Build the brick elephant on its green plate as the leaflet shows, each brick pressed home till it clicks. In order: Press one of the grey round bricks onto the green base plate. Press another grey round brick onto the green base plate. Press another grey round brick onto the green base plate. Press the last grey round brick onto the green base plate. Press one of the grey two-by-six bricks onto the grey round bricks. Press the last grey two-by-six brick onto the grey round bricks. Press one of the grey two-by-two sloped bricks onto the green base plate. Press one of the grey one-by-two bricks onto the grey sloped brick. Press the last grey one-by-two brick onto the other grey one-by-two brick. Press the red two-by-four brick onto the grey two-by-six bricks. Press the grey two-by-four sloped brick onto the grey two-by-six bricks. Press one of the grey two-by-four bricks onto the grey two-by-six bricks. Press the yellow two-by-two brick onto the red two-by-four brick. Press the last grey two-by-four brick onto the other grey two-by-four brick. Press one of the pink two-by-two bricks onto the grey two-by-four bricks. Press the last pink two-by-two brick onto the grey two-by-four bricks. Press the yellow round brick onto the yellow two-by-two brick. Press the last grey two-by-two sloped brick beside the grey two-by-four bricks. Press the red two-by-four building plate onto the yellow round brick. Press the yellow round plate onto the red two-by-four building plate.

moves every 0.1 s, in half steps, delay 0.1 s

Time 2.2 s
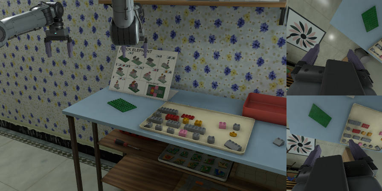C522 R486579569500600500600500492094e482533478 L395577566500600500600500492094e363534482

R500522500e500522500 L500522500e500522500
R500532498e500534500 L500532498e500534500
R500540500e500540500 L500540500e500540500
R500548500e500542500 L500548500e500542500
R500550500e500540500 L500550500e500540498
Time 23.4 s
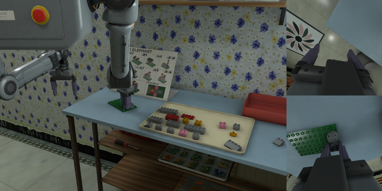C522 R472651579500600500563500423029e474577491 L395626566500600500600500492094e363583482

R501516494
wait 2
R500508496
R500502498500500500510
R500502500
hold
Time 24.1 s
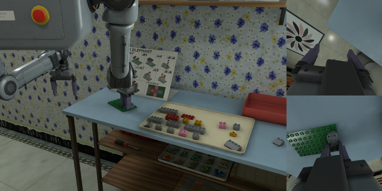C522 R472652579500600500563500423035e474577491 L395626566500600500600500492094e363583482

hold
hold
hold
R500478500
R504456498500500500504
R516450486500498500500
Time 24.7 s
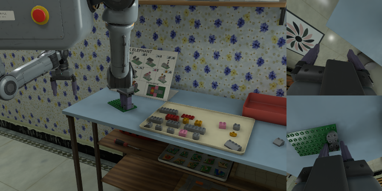C522 R473647579500600500563500423044e475578490 L395626566500600500600500492094e363583482

R531454472500496500500
R550468451498492500500
R568482435498490500500
R575496426500490500500
R579502426500490500500
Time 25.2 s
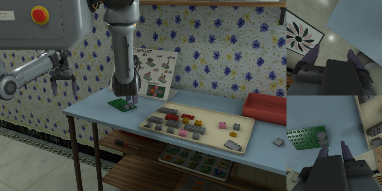C522 R487639565500600500569500427044e482583475 L395626566500600500600500492094e363583482

R579504426500490500500
R580504428500490500500
R577504426498490500500
R577504426498490500500
R577504426500490500500
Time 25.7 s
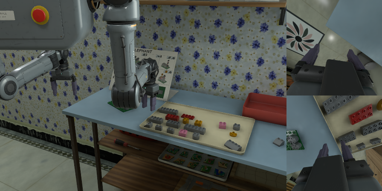C522 R507640546500600500575500434044e481584458 L395626566500600500600500492094e363583482

R577504426500490500500
R577504426500490498500
R578504428500490498500
R578504428500490500500
R578504428500490500500
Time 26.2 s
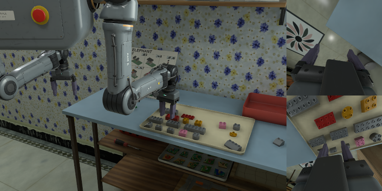C522 R529641525500600501581501442044e475584452 L395626566500600500600500492094e363583482

R578504428498490498500
R576504428498490498500
R568506435500492500500
R558510444500494500500
R541514461500496498500
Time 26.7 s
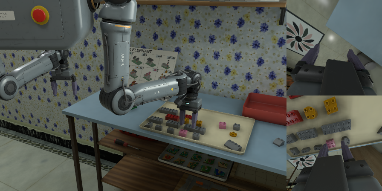C522 R549643506499600500586501449044e475584455 L395626566500600500600500492094e363583482

R527516474500496498500
R513510488
hold
hold
hold
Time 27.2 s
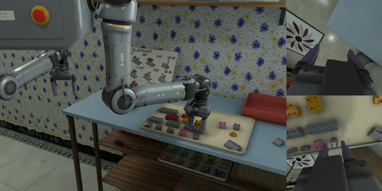C522 R554645501500600500587500451044e476584455 L395626566500600500600500492094e363583482

R500514502
R500526502
R500528500
R500524500
R500518500
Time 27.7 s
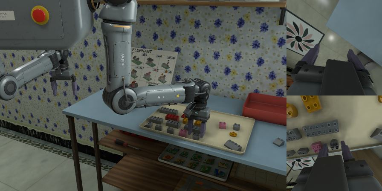C522 R554651502500600500587500451044e477584455 L395626566500600500600500492094e363583482

R500510500
R500504500
hold
R500500500500500500460
R500500500500500500460
R500500500500500500460
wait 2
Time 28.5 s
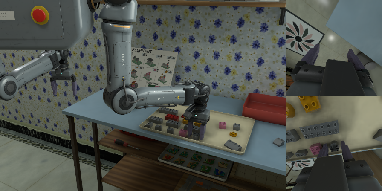C522 R554652502500600500587500451034e477584455 L395626566500600500600500492094e363583482

R500500500500500500466
hold
hold
R498480502
R495462507
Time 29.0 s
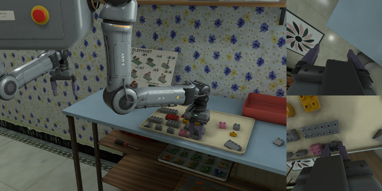C522 R554651502500600500587500451030e477584455 L395626566500600500600500492094e363583482

R482456518500502500500
R464460535498504500500
R446472551498506502500
R435484564500508502500
R428492569500510500500
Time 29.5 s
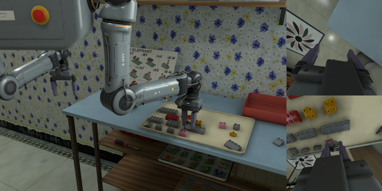C522 R541641515500600500584500446030e475584453 L395626566500600500600500492094e363583482

R426498572500508500500
R426500572502508500500
R426500572502508502500
R428500571500508502500
R428498571500510500500
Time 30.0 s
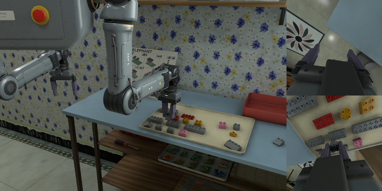C522 R522641533500600500580500440030e479584454 L395626566500600500600500492094e363583482

R428498571500510500500
R426498572500508502500
R426498572502508502500
R426500572502508500500
R426500572500508500500
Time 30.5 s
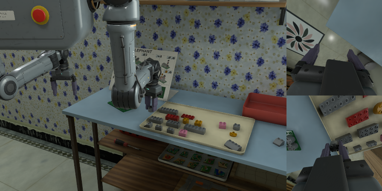C522 R500641555500600500574500433030e483584465 L395626566500600500600500492094e363583482

R428498571500508500500
R426498572500508500500
R426500572500508502500
R426498572502510502500
R426498572502510500500
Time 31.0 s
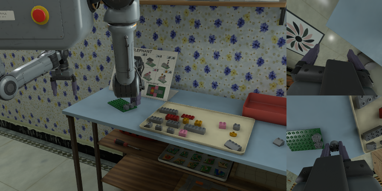C522 R480641575500600500568500427030e479580483 L395626566500600500600500492094e363583482

R428502571500508500500
R430506567500508500500
R439516558502506500500
R453526546502506500500
R471532528
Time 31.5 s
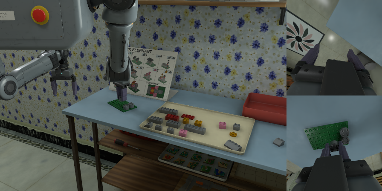C522 R464644590500600500563500422030e471571502 L395626566500600500600500492094e363583482

R485530512
R496518502
hold
R500500500
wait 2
R500506500
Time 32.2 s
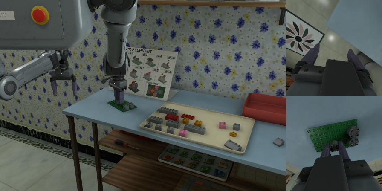C522 R462649592500600500563500422030e469569505 L395626566500600500600500492094e363583482

R500510502
R500510502
R500508500
R500506500
R500506500
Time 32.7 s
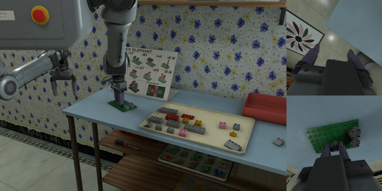C522 R462651592500600500563500422030e469568506 L395626566500600500600500492094e363583482

R502508500
R502512498
R501516494
R501518494500500500500
R501516492
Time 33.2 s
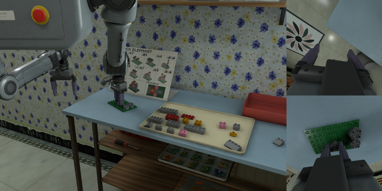C522 R462652592500600501563500422030e469568507 L395626566500600500600500492094e363583482

hold
hold
R501508496
R502504500498500500510
R500502500
R500502500500500500500
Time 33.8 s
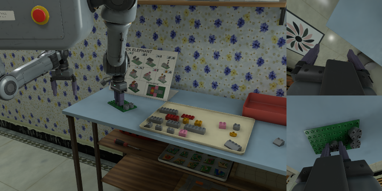C522 R462652592500600500563500422030e469567508 L395626566500600500600500492094e363583482

hold
hold
hold
R502478500
R506458497500500500504
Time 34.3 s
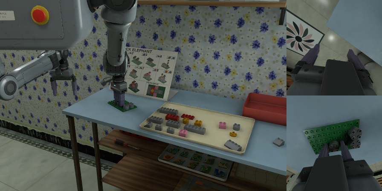C522 R462651592500600500563500422040e469568507 L395626566500600500600500492094e363583482

R523452489500498500500
R544458478
R568470465500496500500
R585484457500494500500
R595496454500494500500
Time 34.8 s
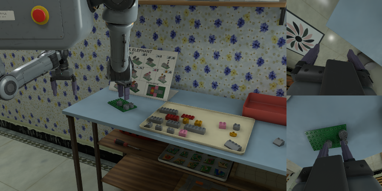C522 R474641586500600500565500424044e476575495 L395626566500600500600500492094e363583482

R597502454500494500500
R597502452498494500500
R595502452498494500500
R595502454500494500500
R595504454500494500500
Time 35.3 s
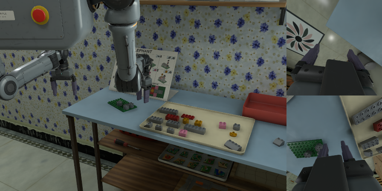C522 R501640573500600500569500428044e484580484 L395626566500600500600500492094e363583482

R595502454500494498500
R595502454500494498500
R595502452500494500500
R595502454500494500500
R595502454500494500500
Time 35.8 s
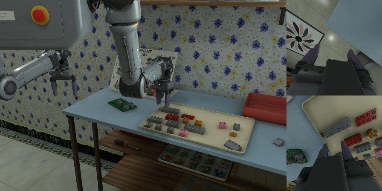C522 R530641558500600500574500433044e489582477 L395626566500600500600500492094e363583482

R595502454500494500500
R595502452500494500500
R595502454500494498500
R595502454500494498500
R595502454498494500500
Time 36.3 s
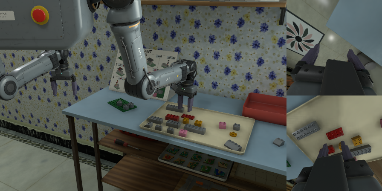C522 R553642547500600500577500437044e497580477 L395626566500600500600500492094e363583482

R595500454500496500500
R595500454500496498500
R593502452500494498500 L500500500
R595502454500494500500
R595502454500494500500
